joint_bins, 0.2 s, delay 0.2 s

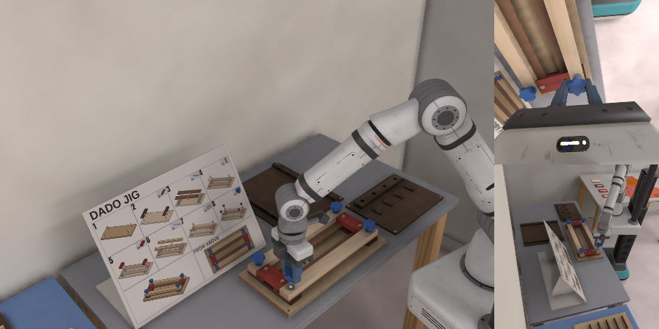R joints -65 29 103 0 48 -26, 287 477 950, 0 -1 -100, -100 -2 0, 33. Torso joints 492. Base. Camera -525 1032 1922, 73 -40 -55, -50 -87 -4

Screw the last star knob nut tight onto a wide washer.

127 129 127 127 129 130 0 128 128 128 128
